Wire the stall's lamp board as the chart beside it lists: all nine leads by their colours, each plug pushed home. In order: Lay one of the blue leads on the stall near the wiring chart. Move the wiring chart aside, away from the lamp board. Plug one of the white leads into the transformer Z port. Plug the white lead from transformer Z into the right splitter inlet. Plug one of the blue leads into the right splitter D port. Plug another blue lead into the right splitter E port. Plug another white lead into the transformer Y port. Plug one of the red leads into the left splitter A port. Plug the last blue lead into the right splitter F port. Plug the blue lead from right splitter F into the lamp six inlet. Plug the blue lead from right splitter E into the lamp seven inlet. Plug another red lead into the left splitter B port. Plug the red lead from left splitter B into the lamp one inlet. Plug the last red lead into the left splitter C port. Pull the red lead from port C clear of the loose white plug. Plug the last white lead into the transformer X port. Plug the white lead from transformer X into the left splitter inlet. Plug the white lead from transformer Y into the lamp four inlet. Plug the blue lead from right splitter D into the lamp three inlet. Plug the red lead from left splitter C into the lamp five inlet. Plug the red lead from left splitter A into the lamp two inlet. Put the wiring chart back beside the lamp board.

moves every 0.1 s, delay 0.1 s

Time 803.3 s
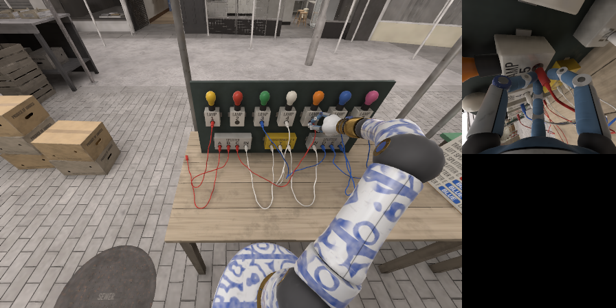C546 R598625422466551579482579442015t500488644i520513646m491503645e583561306 E500546

R500503498508508501500t500489501m489508501
R501505497509510501500t500491502i504502501m490507502
R501505496510510501500i500500501
R501505497510510501500t500498501i498499501
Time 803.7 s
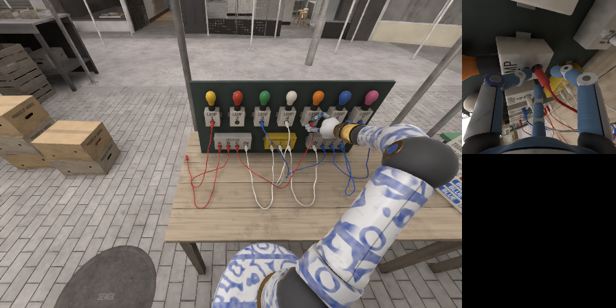C546 R598626421475541588475585453035t500477646i527516646m480511646e587560301 E500546

R501505497509510501500i497498500m499501500
R500504498505506501500i496498500
Ri497498500
hold
